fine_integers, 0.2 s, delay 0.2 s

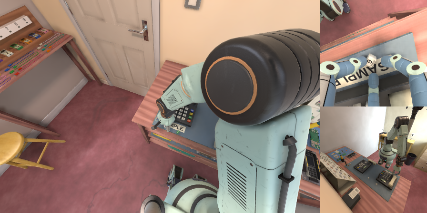R 271 300 839, 0 0 -100, 79 61 0, 28, tips 0 -21 147, 19 11 147, -19 11 147. Base. Camera 33 235 1508, 44 18 -88, 38 -92 0
27148,29999,83917,-13830,-28200,19,2754,0,-2136,14652,1912,1110,14651,-1894,1086,14659,0,0,0

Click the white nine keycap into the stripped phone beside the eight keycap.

27148,30000,83517,-13858,-28185,18,1467,0,-1389,14651,1408,855,14647,-1389,830,14655,0,-8,0
